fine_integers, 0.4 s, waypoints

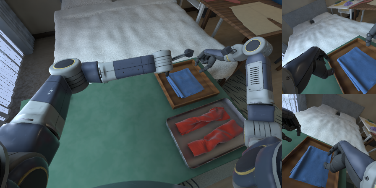R 577 -305 932, -5 32 -95, 95 31 5, 16, tips 15 25 124, 15 69 126, 7 43 74, -10 40 66, -22 39 59. L 553 -129 927, 9 -31 -95, -98 -20 -3, 16, tips 15 -25 124, 15 -69 125, 7 -43 74, -10 -40 66, -22 -40 59. Base. Head 0 57. Camera 104 -2 1412, 54 0 -84, 0 -100 0
57655,-30518,93201,-16888,-23458,-3393,1596,1490,2501,12439,1509,6876,12556,654,4316,7387,-1013,4020,6615,-2162,3926,5935,55294,-12933,92740,22594,-18624,4057,1590,1514,-2511,12406,1497,-6864,12504,670,-4339,7431,-963,-4020,6592,-2159,-3951,5905,0,0,0,-10,9988

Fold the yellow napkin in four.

48591,-33368,99270,-17265,-24323,-3952,1586,1485,2427,12437,1502,6840,12554,647,4348,7375,-1019,4064,6601,-2140,3927,5937,47659,-8380,98289,21687,-20734,3790,1583,1518,-2497,12399,1511,-6890,12484,665,-4350,7454,-963,-4020,6604,-2143,-3943,5900,-7,3,1,-15,9982
